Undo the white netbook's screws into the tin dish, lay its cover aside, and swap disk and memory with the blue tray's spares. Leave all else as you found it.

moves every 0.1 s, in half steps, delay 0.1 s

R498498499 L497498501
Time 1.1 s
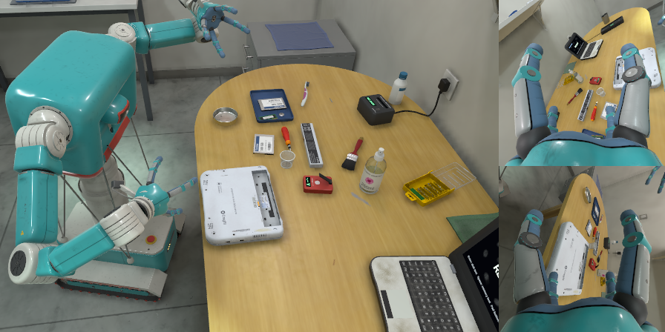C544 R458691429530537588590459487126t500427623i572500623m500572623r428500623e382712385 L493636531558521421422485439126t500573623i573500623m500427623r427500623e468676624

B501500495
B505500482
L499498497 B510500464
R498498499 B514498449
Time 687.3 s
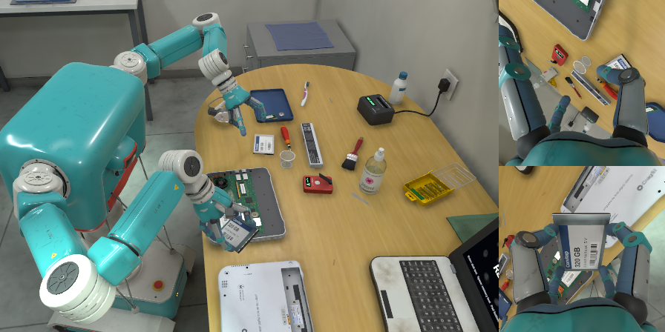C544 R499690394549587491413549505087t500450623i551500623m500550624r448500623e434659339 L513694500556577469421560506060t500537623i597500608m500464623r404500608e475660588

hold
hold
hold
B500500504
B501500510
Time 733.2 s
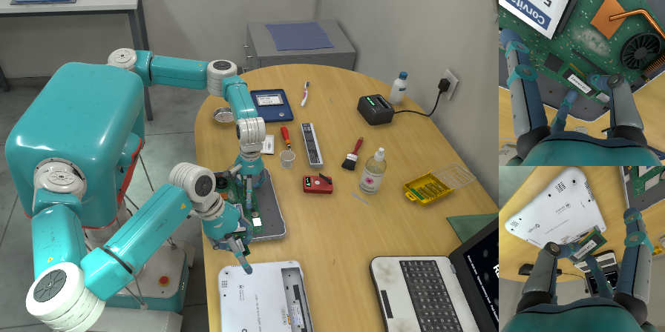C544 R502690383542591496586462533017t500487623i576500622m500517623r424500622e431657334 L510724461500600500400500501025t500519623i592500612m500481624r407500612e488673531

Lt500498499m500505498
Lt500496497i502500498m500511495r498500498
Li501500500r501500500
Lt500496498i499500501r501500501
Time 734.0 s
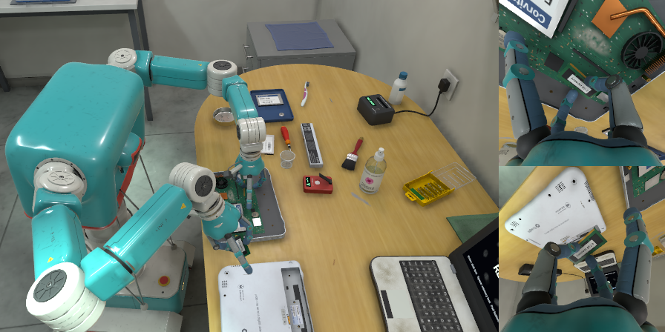C544 R502690383542591496586462533017t500487623i576500622m500517623r424500622e431657334 L510724461500600500400500501019t500514621i589500614m500482623r412500615e488673531

Li494500504
Li494500503r506500503
Li494500503m500514493r504500503
L496492500r504500502
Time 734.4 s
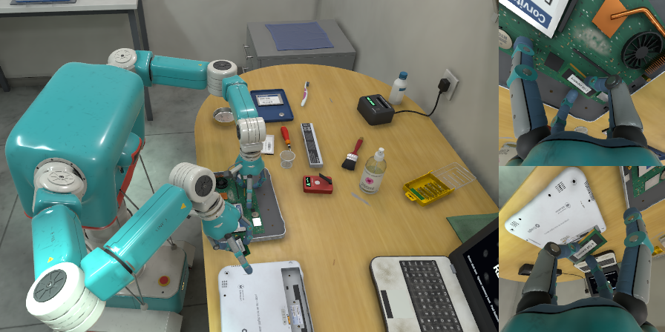C544 R502690383542591496586462533017t500487623i576500622m500517623r424500622e431657334 L510724461500600500400500501019t500514621i582500619m500482623r418500619e488673531

L496486500i495500503
L497480501r500500499
L500478500t500494497r501500500
L500474500r503500501
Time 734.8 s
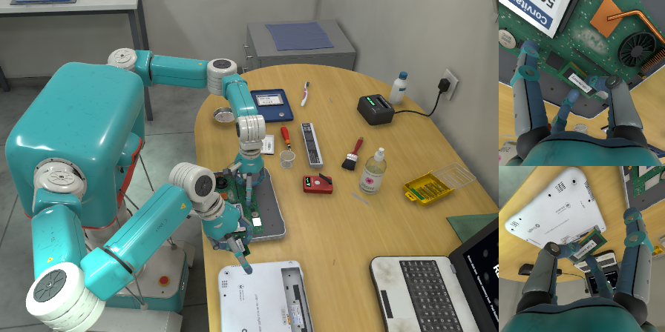C544 R502690383542591496586462533017t500487623i576500622m500517623r424500622e431657334 L510721461500600500400500501018t500516622i577500622m500485622r421500620e488672531

L498470499
L497466501
L499468502
L500478500
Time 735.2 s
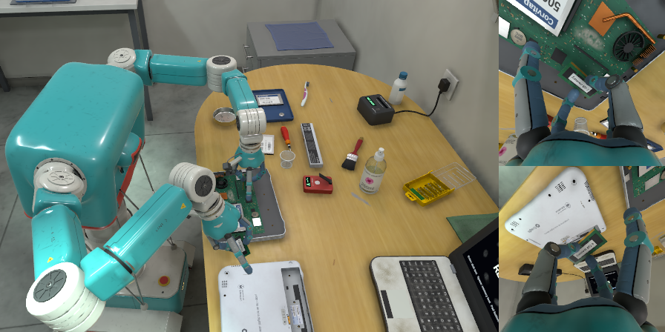C544 R502690383542591496586462533017t500487623i576500622m500517623r424500622e431657334 L510715461500600500400500501018t500516622i576500622m500485622r423500621e488669530

hold
hold
hold
L497486501
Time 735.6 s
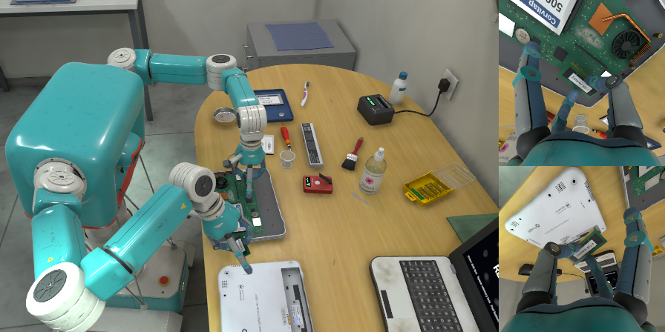C544 R502690383542591496586462533017t500487623i576500622m500517623r424500622e431657334 L510714461500600500400500501018t500516622i576500622m500485622r424500621e488668530

L499472504500498500500
R498498510 L502454518499490497500
R500502523501500503500 L505444538496482494500
R501506543502502507500 L509448561487470484500
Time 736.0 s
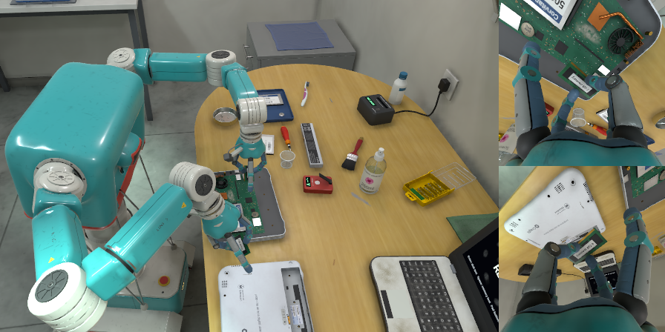C544 R502690385542591496586462533017t500487623i576500622m500517623r424500622e432658334 L510707464501600499400501496018t500516622i576500622m500485622r424500621e488665532

R503510561503504510500 L511460574479458475500e502496608
R506512575504506512500 L511478585474454471500
R506514581504506512500 L513490586473454470500
R504516585504506512500 L514498595479452477500
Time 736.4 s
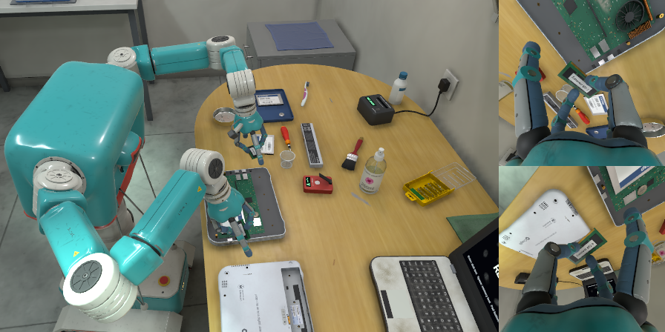C544 R503693398534594497590468529017t500487623i576500622m500517623r424500622e443659340 L513700480522597487407516466018t500516622i576500622m500485622r424500621e488663553

R504516587504506512500 L517498603483452487500
R504516585503506514500 L518496605489452496500
R507514584503506514500 L518498605491452501500
R504514585504504512500 L518498605492452504500
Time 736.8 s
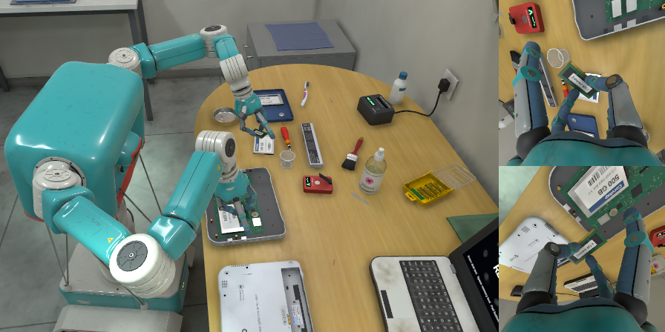C544 R504697417524597498594477524017t500487623i576500622m500517623r424500622e458662353 L517700502535593487428518433017t500516622i576500622m500485622r424500621e481665576

R504514587504504512500 L518498605492452504500
R504516585503506514500 L518496605493452502500
R505516583503506514500 L520496606493452502500
R504518585502506511500 L519496608495452509500
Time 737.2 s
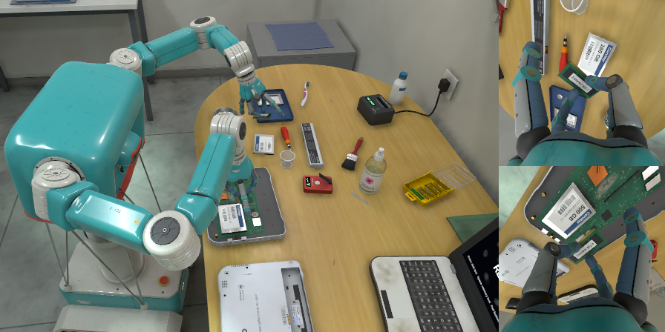C544 R505701435514599499597486520017t500487623i576500622m500517623r424500622e470664368 L521700525537593494456512411017t500516622i576500622m500485622r424500621e472665591

R505522583502506511500 L520496601496452518500
R505534579503506514500 L520498595495452530500
R504546568503506514500 L519504586495454537500
R503552550503504510500 L517518581494454538500
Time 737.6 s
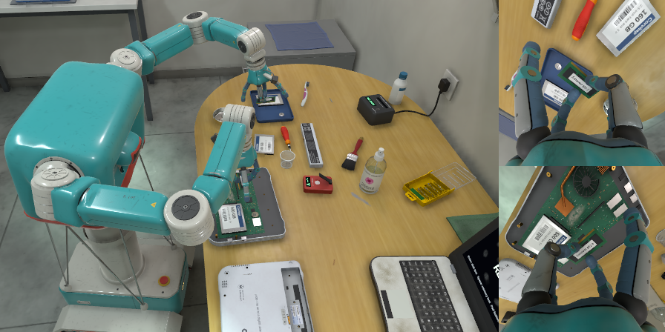C544 R505708453504600500599496515017t500487623i576500622m500517623r424500622e476667385 L525700547522598500489503401017t500516622i576500622m500485622r424500621e465663598

R502552535502502507500 L514534576496456535500
R499532519501502503500e504512517 L512550560498470523500
L508558541500488511500
L502548522
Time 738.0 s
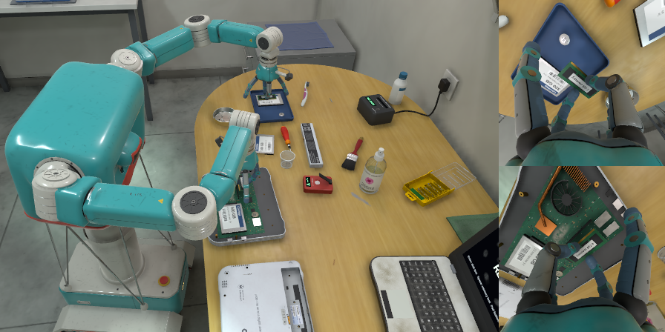C544 R506717459500600500599500513017t500487623i576500622m500517623r424500622e478673392 L527710561500600500515500401017t500516622i576500622m500485622r424500621e465666598

R498496499500500500500 L500530506
L498514499
hold
hold
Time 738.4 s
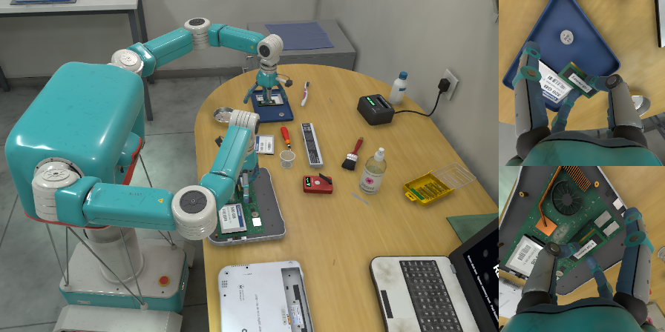C544 R506717459500600500599500513017t500487623i576500622m500517623r424500622e478672392 L528716563500600500515500401017t500516622i576500622m500485622r424500621e465670599

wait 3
R498496499 L498496499
hold
hold
R498498499
hold
hold
L501504496497500501500
L505514493494500504500
L507526494
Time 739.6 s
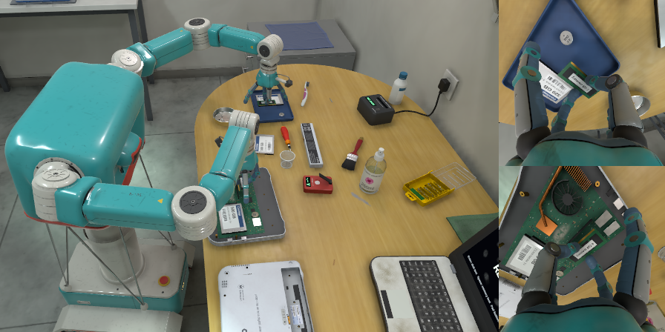C544 R505717459500600500599500513017t500487623i576500622m500517623r424500622e478672392 L528716563500600500515500401017t500516622i576500622m500485622r424500621e465670599

L503534497497502503500
L501536498
L498532499
L498524499
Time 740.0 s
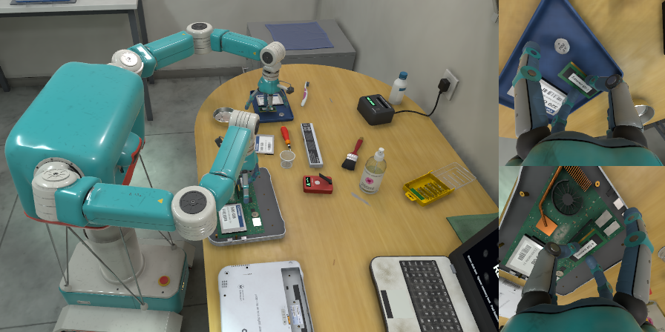C544 R505717459500600500599500513017t500487623i576500622m500517623r424500622e478672392 L529723562497600497514497401017t500516622i576500622m500485622r424500621e466673597

L498514499
L498506499
L497502501
hold
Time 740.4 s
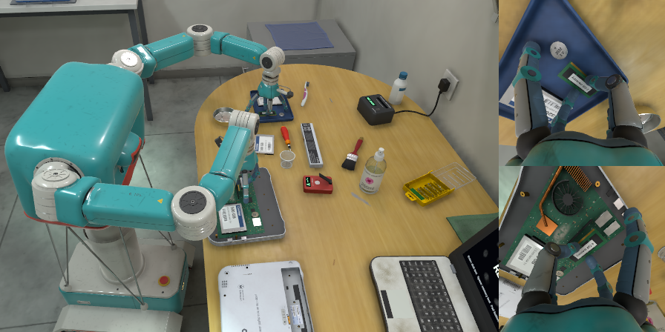C544 R505717459500600500599500513017t500487623i576500622m500517623r424500622e478672392 L529727561497600497514497401018t500516622i576500622m500485622r424500621e466675597

hold
L497500501i501500499m500510495
L497496501t500497498i506500497m500506497r496500498
Lt500503500i514500491m500497500r489500494
Lt500508501i514500491m500491501r484500491
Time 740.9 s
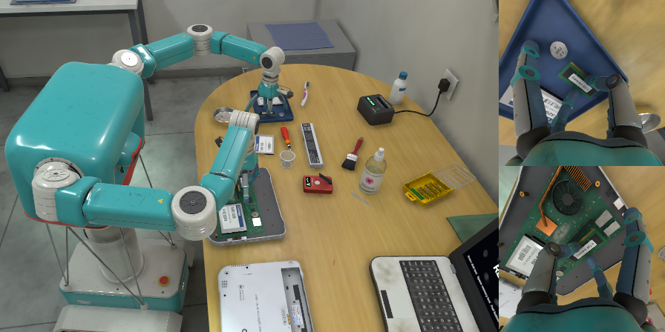C544 R506717459500600500599500513017t500487623i576500622m500517623r424500622e478672392 L529727562497600497514497401018t500516622i579500621m500485622r422500620e466675598

Lt500508502i511500493m500490502
L499494502t500507501i509500494r490500492
L500492500t500505501i509500493r494500495
L500486500i507500494
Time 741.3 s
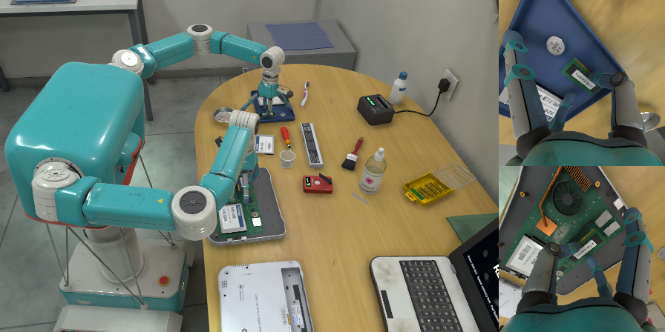C544 R505717459500600500599500513017t500487623i576500622m500517623r424500622e478672392 L529727562497600497514497401034t500524623i593500612m500476623r407500611e466675598

L498476499t500501500i503500497
L497466501t500499500i501500499
L498458499
L498458499
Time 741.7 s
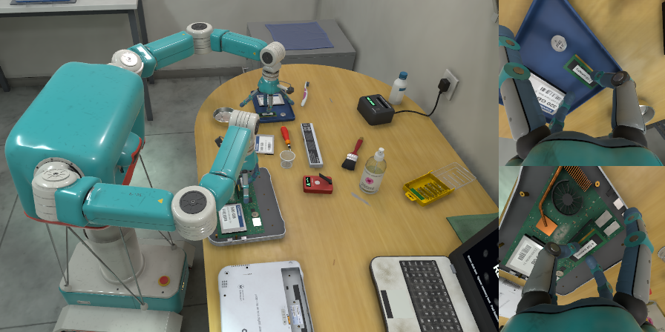C544 R505717459500600500599500513017t500487623i576500622m500517623r424500622e478672392 L529721562497600497514497401037t500525623i596500608m500476623r404500608e466673598

L498472499
hold
L500496500
hold
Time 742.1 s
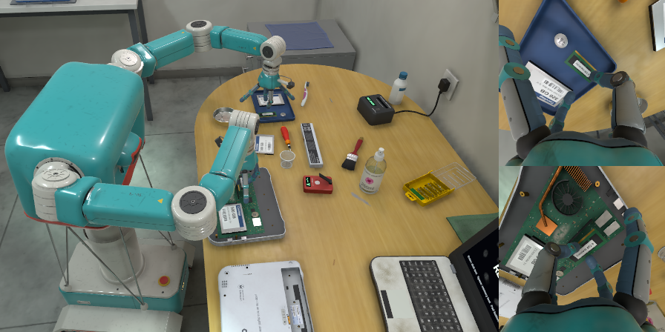C544 R505717459500600500599500513017t500487623i576500622m500517623r424500622e478672392 L529717562497600497514497401036t500525623i597500608m500476623r404500609e466671597

R498498499
R498506499
R500516500500498500500
R500520500
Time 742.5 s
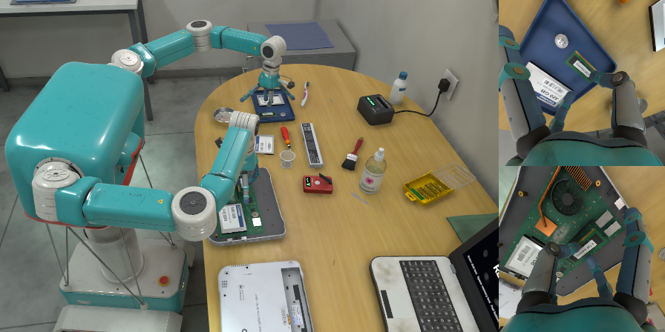C544 R506718459500600500599500513017t500487623i576500622m500517623r424500622e478673392 L529717562497600497514497401036t500525623i597500608m500476623r404500609e467671597

R500520500500498500500
R500516500
R499510502
R499508502
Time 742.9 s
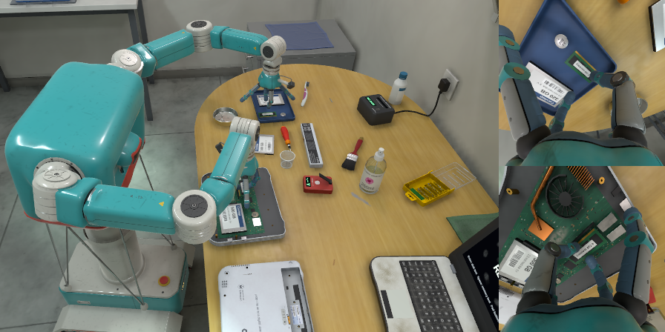C544 R506723459500600500599500515017t500487623i576500622m500517623r424500622e478675392 L529717562497600497514497401036t500525623i597500608m500476623r404500609e467671597

R498506499
R498502499
R498502499
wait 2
R498500499t500507497i502500499m500489495r499500499
R498498499t500500498i510500495m500495497r491500495
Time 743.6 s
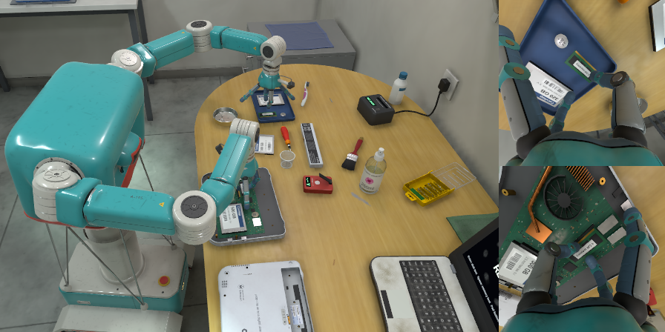C544 R506724459500600500599500515017t500487623i576500622m500517623r424500622e478676392 L529717562497600497514497401036t500525623i597500608m500476623r404500609e467671597

Rt500493500i515500491m500503500r482500489
Rt500491501i517500488m500506501r485500491
Rt500490501i513500491m500507501r490500493
Rt500490502m500504501r494500495
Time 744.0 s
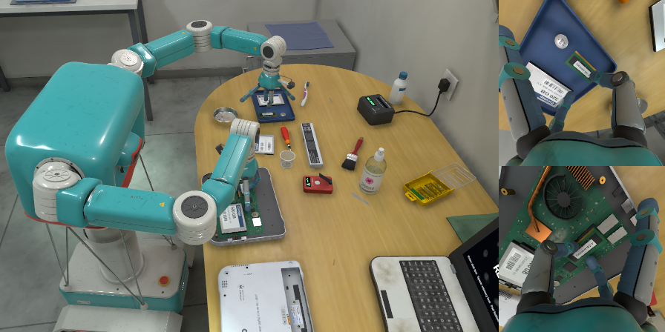C544 R506724459500600500599500515023t500484621i591500613m500520623r409500613e478676392 L529717562497600497514497401036t500525623i597500608m500476623r404500609e467671597

R498498499t500492502
R500492500t500499501
R498484499t500504500m500496500
R497480501t500513500m500489500
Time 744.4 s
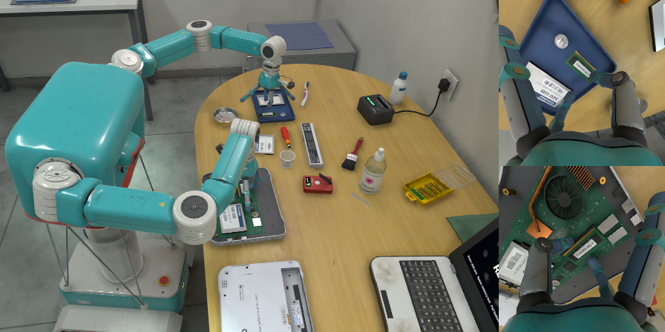C544 R506723459500600500599500515034t500475624i596500609m500523623r405500609e478676392 L529717562497600497514497401036t500525623i597500608m500476623r404500609e467671597

R499480504t500508499m500494499
Rt500510495i498500502m500485493r501500501
R499494504t500504500i501500500m500496500r499500500
Rt500507497i499500501m500489495r501500501
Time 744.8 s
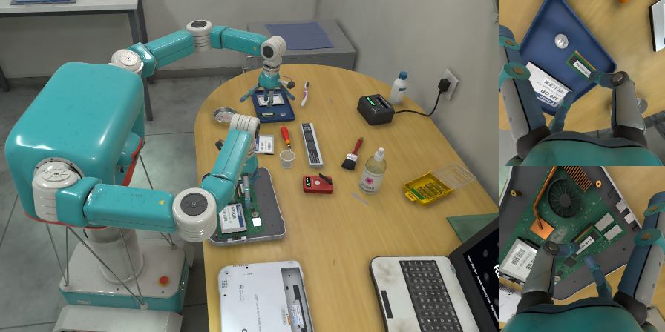C544 R506721459500600500599500515010t500487621i596500609m500511620r404500609e478675392 L529717562497600497514497401036t500525623i597500608m500476623r404500609e467671597

Rt500517490i497500502m500478484r504500503
Rt500500501i500500499m500502502r500500499
Rt500502499i501500499m500497499r498500498
R498500499t500497502i497500502m500504503r502500502
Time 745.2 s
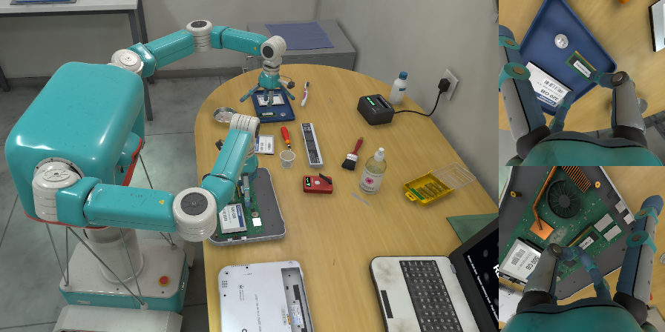C544 R506721460500600500599500515000t500492620i592500612m500505619r409500613e478675393 L529717562497600497514497401036t500525623i597500608m500476623r404500609e467671597

R498508499t500499501i504500496r496500496
R498514499t500505498i503500498m500493496r497500498
R497516501t500500501i507500494m500502501r494500495
R497514501t500496502i506500495m500506504r495500495
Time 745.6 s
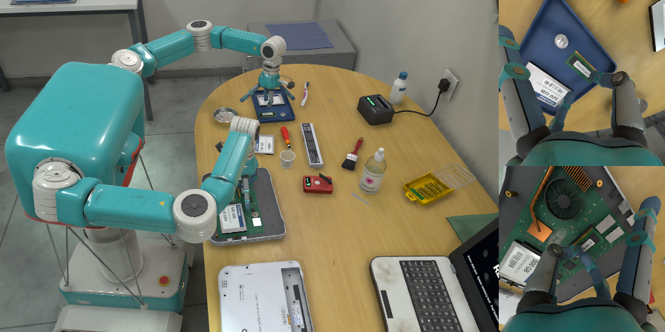C544 R506723459500600500599500515000t500493620i592500613m500504619r408500612e478676393 L529717562497600497514497401036t500525623i597500608m500476623r404500609e467671597

R497512501r497500497
R500516500t500495503m500505503
R500524500m500505503r497500497
R500530500t500494504m500506503r497500497
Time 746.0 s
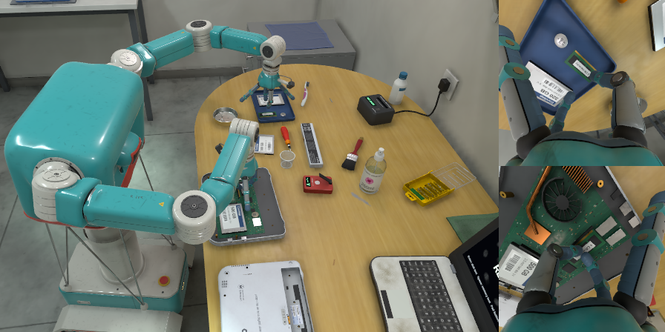C544 R506724460500600500599499515001t500493620i597500608m500507621r406500611e478677393 L529717562497600497514497401036t500525623i597500608m500476623r404500609e467671597

R500536500t500493505m500507504
R500540500t500492505m500508504
R500542500m500508505
Rt500490506m500509505
Rt500496503i499500501m500503502r498500498
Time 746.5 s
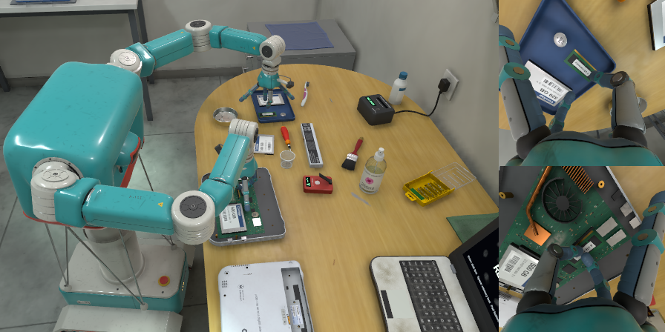C544 R506725460501600500599499515001t500493620i597500608m500507620r406500611e478677393 L528717562497600497514497401036t500525623i597500608m500476623r404500609e467671597

Rt500500501i497500502m500497499r499500500
Rt500503499i494500505m500493497r503500502
R500538500t500505498m500490495r505500504
R504522501t500507497i495500504m500488493r505500504
R504506501t500507497i495500504m500487492r505500504
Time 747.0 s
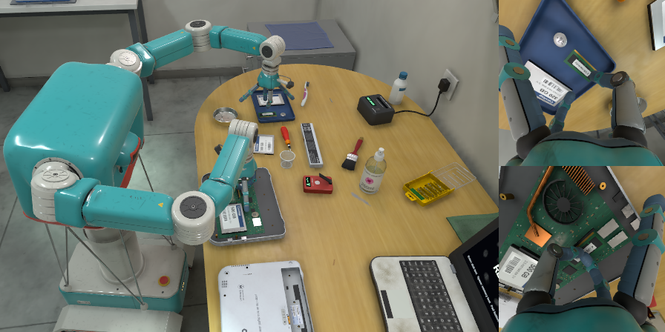C544 R505725459501600500599499515000t500495618i592500612m500505618r409500613e478678393 L528717562497600497514497401036t500525623i597500608m500476623r404500609e467671597

R504492500t500508496i495500504m500486491r505500504 L502498501
R502482501t500508496i494500504m500487492
R498474499t500494504i506500495m500508505r494500495
R497474501i507500495
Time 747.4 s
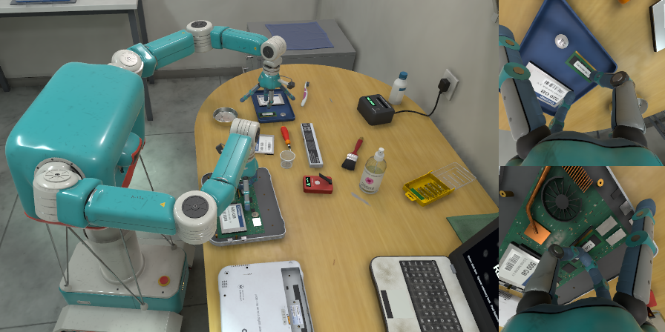C544 R506724460500600500599500515000t500495619i587500616m500503619r414500617e478677393 L529717562497600497514497401036t500525623i597500608m500476623r404500609e467671597

R498484499i508500494
Ri506500495r493500494
Ri503500497
hold
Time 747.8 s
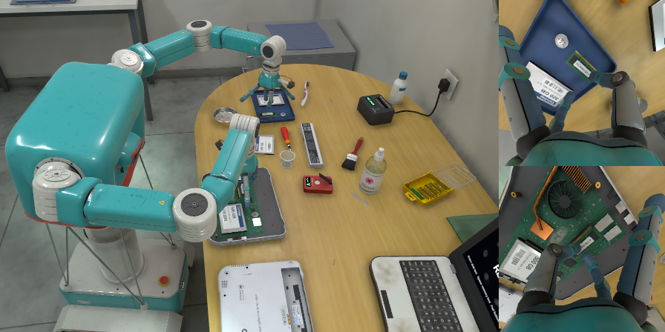C544 R506721460500600500599500515008t500489623i594500611m500511623r407500611e478675393 L529717562497600497514497401036t500525623i597500608m500476623r404500609e467671597

hold
R499496502
hold
hold
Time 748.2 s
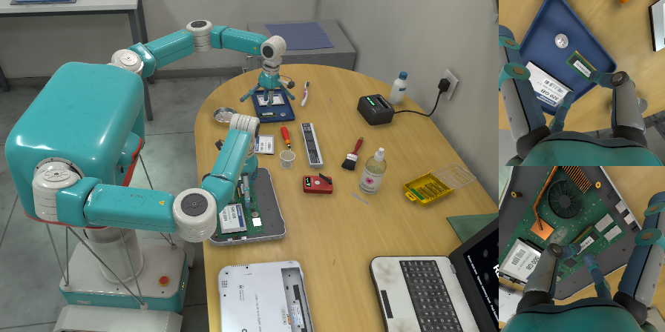C544 R506721460500600500599500515008t500489623i596500609m500511623r404500608e478675393 L529717562497600497514497401036t500525623i597500608m500476623r404500609e467671597

hold
R500508500 L498496499
R499516502
R497516501
R497510501
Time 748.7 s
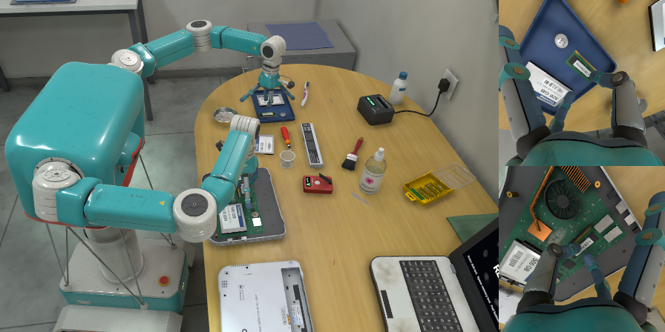C544 R506722460500600500599500515008t500489623i596500608m500511623r404500608e478676393 L529717562497600497514497401036t500525623i597500608m500476623r404500609e467671597

R500504500
hold
R502500501
R504500501
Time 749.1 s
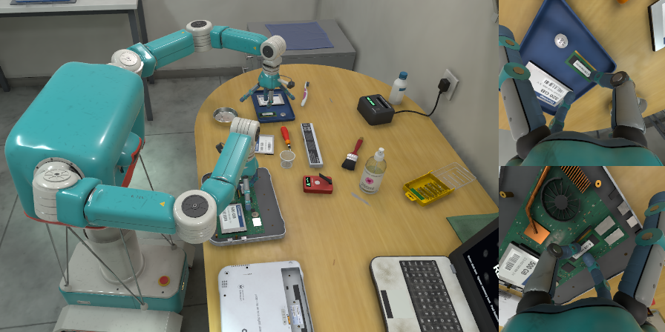C544 R506724460500600500599500515008t500489623i596500608m500511623r404500608e478677393 L529717562497600497514497401036t500525623i597500608m500476623r404500609e467671597

hold
R502500501
hold
hold
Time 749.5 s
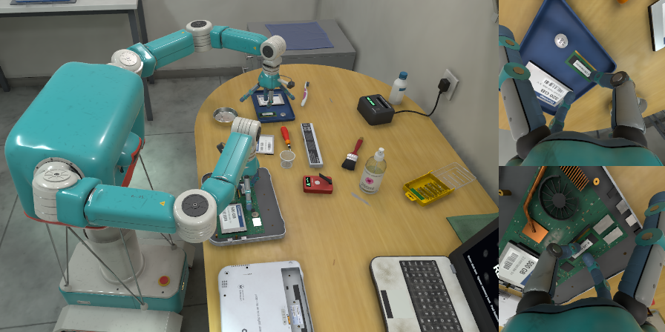C544 R507724460500600500599500515008t500488623i596500608m500510623r404500608e478677394 L529717562497600497514497401036t500525623i597500608m500476623r404500609e467671597

Rm500502500
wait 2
Rm500500501
Rm500499500
R502502501
R502502501
R504502501t500501500
hold
